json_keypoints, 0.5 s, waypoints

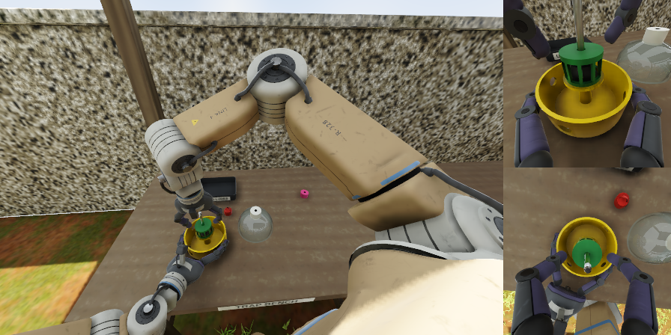R 434 -157 111, 17 -11 -98, -50 -87 0, 63, tips 0 -40 146, 0 39 146. L 426 -152 37, 55 -78 -29, -82 -58 0, 126, tips 0 67 147, 0 -75 146. Base. Head -41 35. Camera 93 -59 542, 62 -54 -58, -66 -75 0
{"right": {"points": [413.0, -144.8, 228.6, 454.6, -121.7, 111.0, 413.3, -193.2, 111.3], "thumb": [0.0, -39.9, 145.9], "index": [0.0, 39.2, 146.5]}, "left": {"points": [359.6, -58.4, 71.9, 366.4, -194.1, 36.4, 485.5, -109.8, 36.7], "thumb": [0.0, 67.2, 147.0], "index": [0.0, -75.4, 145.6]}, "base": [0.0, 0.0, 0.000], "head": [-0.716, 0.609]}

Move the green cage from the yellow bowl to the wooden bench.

{"right": {"points": [412.4, -145.2, 217.0, 454.3, -122.2, 99.7, 413.8, -192.5, 99.5], "thumb": [0.0, -37.5, 145.9], "index": [0.0, 36.9, 146.5]}, "left": {"points": [359.5, -58.5, 71.9, 372.5, -189.8, 36.4, 479.2, -114.3, 36.7], "thumb": [0.0, 49.8, 150.0], "index": [0.0, -50.5, 152.5]}}
